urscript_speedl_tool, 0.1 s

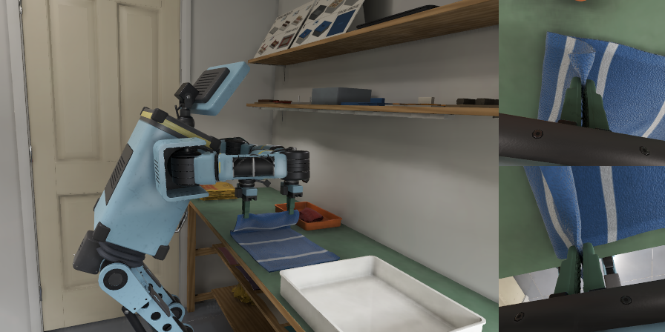R 2 434 1340, 0 100 0, 38 0 -93, 5. L 193 436 1418, 2 100 -3, 39 -3 -92, 4. Base. Camera 1341, 1 17 99, 100 -4 0

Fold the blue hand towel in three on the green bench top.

speedl(in_tool([-0.011, 0.155, 0.121, 0.00, 0.00, 0.00]), a=5) # right
rq_move(239) # right
speedl(in_tool([-0.010, 0.150, 0.124, -0.23, 0.13, 0.00]), a=5) # left
rq_move(250) # left
set_base([0.000, 0.000, 0.00])
